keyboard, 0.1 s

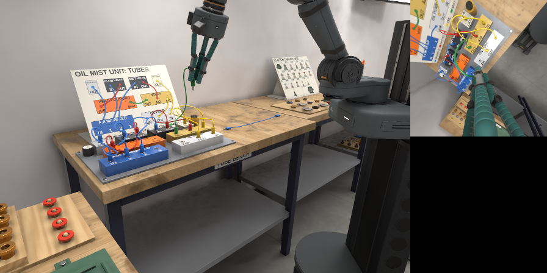R -31 106 874, -26 95 18, 89 16 43, 15. Base. Camera 1184, 0 33 94, 100 0 0

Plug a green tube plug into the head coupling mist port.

> a11 w17 q2 x15
